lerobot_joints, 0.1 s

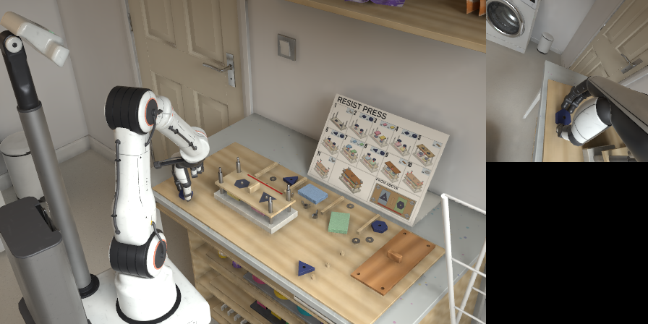R joints -38 8 130 57 27 -98, 390 374 39, 0 0 -100, 29 96 0, 38, tips 22 37 176, 34 97 178, 9 96 177, -14 58 82, -31 59 74. Torso joints 495. Base. Camera -289 -1033 1185, 45 69 -56, 82 -58 -5
{"j1.pos": -37.6, "j2.pos": 8.3, "j3.pos": 129.8, "j4.pos": 57.1, "j5.pos": 26.5, "j6.pos": -98.2, "grip.pos": 28, "thumb_x.pos": 21.5, "thumb_y.pos": 36.9, "thumb_z.pos": 176.3, "index_x.pos": 33.6, "index_y.pos": 96.9, "index_z.pos": 177.6, "middle_x.pos": 8.5, "middle_y.pos": 96.4, "middle_z.pos": 177.4, "ring_x.pos": -13.7, "ring_y.pos": 58.2, "ring_z.pos": 81.7, "little_x.pos": -30.6, "little_y.pos": 58.6, "little_z.pos": 74.2, "t1.pos": 495.0, "forward.pos": 0.0, "left.pos": 0.0, "turn_left.pos": 0.0}

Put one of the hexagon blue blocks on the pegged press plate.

{"j1.pos": -37.7, "j2.pos": 3.2, "j3.pos": 129.7, "j4.pos": 45.5, "j5.pos": 25.7, "j6.pos": -80.8, "grip.pos": 17, "thumb_x.pos": 22.2, "thumb_y.pos": 49.7, "thumb_z.pos": 173.9, "index_x.pos": 32.4, "index_y.pos": 90.0, "index_z.pos": 175.8, "middle_x.pos": 8.2, "middle_y.pos": 90.6, "middle_z.pos": 175.2, "ring_x.pos": -14.7, "ring_y.pos": 60.0, "ring_z.pos": 80.5, "little_x.pos": -30.3, "little_y.pos": 59.1, "little_z.pos": 72.6, "t1.pos": 495.1, "forward.pos": 0.0, "left.pos": 0.0, "turn_left.pos": 0.0}
